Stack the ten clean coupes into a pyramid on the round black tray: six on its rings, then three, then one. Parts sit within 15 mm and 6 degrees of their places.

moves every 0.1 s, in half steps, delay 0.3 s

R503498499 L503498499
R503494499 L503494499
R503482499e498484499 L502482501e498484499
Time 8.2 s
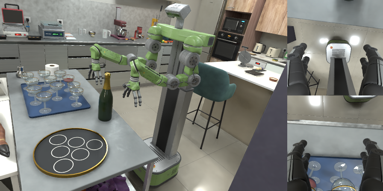C524 R418654635500600500563500422126t518426647i518574647m482574647r482426647e490608659 L499654562500600500438500578126t518574647i518426647m482426647r482574647e567619587

R502466501e498468499 L502468501e498470499
R503450502e498456499 L503452502e498456499
R503444502e498452499 L504446500e498448499
R504446500e498450499 L504446500e498448499
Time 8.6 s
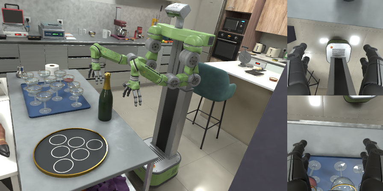C524 R418652635500600500563500422126t518426647i518574647m482574647r482426647e490607659 L499651562500600500438500578126t518574647i518426647m482426647r482574647e567617587

R503452499e498452499 L503452499e498452499
R503452499e498452499 L503452499e498452499
R503452499e498452499 L503452499e498454499
R503450499e498454499 L502452501e498454499
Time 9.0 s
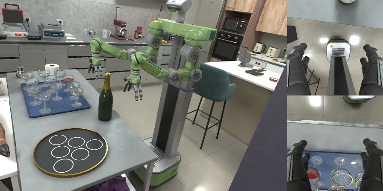C524 R418641635500600500563500422126t518426647i518574647m482574647r482426647e490597659 L499641562500600500438500578126t518574647i518426647m482426647r482574647e567607587

R503454499e498456499 L502456501e498458499
R502462501e498462499 L503464499e498464499
R503480502e501474498 L504478500e501478498
hold
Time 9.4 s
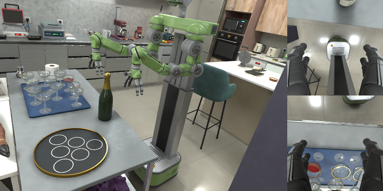C524 R418631635500600500563500422126t518426647i518574647m482574647r482426647e490587659 L499631562500600500438500578126t518574647i518426647m482426647r482574647e567598587

R503498499
hold
hold
R502496501
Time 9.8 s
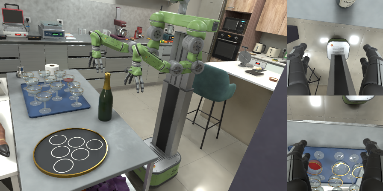C524 R418628635500600500563500422126t518426647i518574647m482574647r482426647e490582659 L499628562500600500438500578126t518574647i518426647m482426647r482574647e567592587

R499496509499502502500t500506500i500494500m500494500r500506500 L512500503
R495496520498506503500t500512500i500489500m500489500r500511500 L524504507
R486496540499510506500t500511500i500489500m500489500r500511500 L545514514
R476496558498516508500t500502501i500495501m500495501r500505501 L563524523
